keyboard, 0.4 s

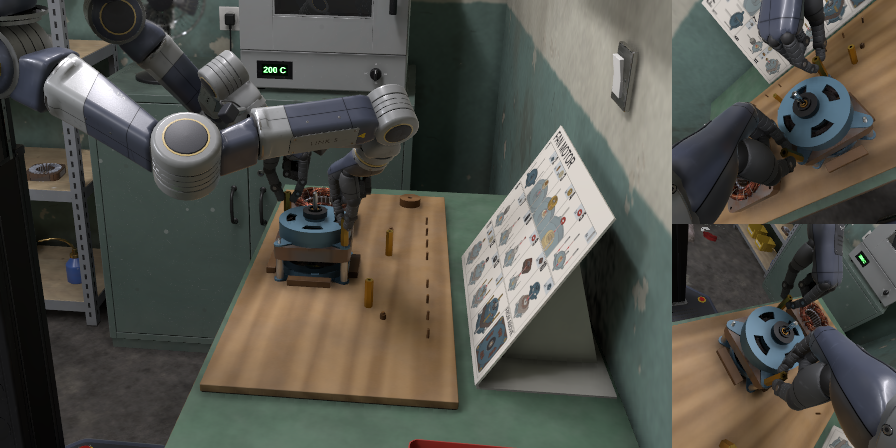R 23 514 1225, 0 100 0, -43 0 90, 0, tips 15 36 123, 16 58 124, 7 45 63, -10 43 56, -22 42 51. L -78 515 1343, -1 100 0, -100 -1 8, 1, tips 14 -35 124, 17 -57 125, 7 -45 63, -10 -43 56, -22 -42 51. Base. Camera 643, 1 39 92, 100 -2 0

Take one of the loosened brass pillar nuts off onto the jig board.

R> a1 r1 q6 z2 thumb -1 -16 5 index -2 14 5 ring 0 -1 0 little 0 0 1 L> r1 q6 z4 thumb -3 19 5 index -1 -17 5 middle 0 1 1 ring 0 1 1 little 0 1 1
